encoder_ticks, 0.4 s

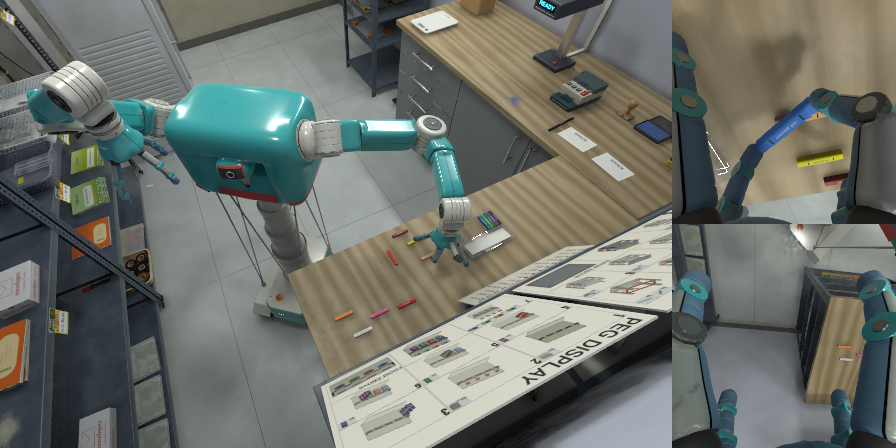R joints 128 32 -64 68 125 -115 -13, 352 -25 502, 0 0 -100, 0 100 0, 126, tips 0 -73 123, 72 0 123, 0 72 123, -72 0 123. L joints -49 64 45 106 -101 89 -35, 148 658 63, 3 -1 -100, 94 -34 3, 56, tips 0 35 123, 86 0 117, 0 -35 123, -86 0 117. Torso joints 521. Base. Camera 721 554 1027, -52 -21 -83, -26 96 -8
3508,2413,1317,2826,3474,735,1902,126,0,-73,123,72,0,123,0,72,123,-72,0,123,1492,2780,2558,3255,894,3059,1644,56,0,35,123,86,0,117,0,-35,123,-86,0,117,521,0,0,2048

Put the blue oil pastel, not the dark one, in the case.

3508,2413,1317,2826,3474,736,1902,126,0,-73,123,72,0,123,0,72,123,-72,0,123,1443,2709,2647,3106,885,3053,1752,41,0,29,122,87,0,116,0,-27,121,-86,0,117,521,0,0,2048
